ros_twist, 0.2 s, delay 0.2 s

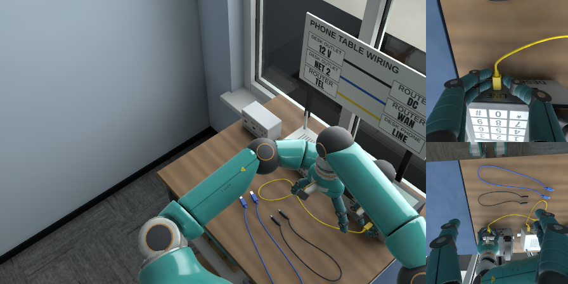R 436 56 280, 0 0 -100, 0 100 0, 126, tips 0 -75 146, 12 74 147, -12 74 147. L 613 1 54, -1 -8 -100, 8 99 -8, 19, tips 0 19 145, 12 -17 146, -12 -18 146. Base. Camera -64 -253 1175, 37 54 -76, 78 -62 -7

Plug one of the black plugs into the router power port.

right_twist: {linear: {x: 0.000, y: 0.000, z: 0.000}, angular: {x: 0.00, y: 0.00, z: 0.00}}
right_gripper: {position: 0.126}
right_thumb: {thumb_x: 0.000, thumb_y: 0.000, thumb_z: 0.000}
right_index: {index_x: 0.000, index_y: 0.000, index_z: 0.000}
right_middle: {middle_x: 0.000, middle_y: 0.000, middle_z: 0.000}
left_twist: {linear: {x: -0.101, y: -0.003, z: 0.073}, angular: {x: 0.16, y: 0.02, z: 0.20}}
left_gripper: {position: 0.027}
left_thumb: {thumb_x: 0.000, thumb_y: 0.000, thumb_z: 0.000}
left_index: {index_x: 0.000, index_y: 0.000, index_z: 0.000}
left_middle: {middle_x: 0.000, middle_y: 0.000, middle_z: 0.000}
cmd_vel: {linear: {x: 0.000, y: 0.000}, angular: {z: 0.00}}
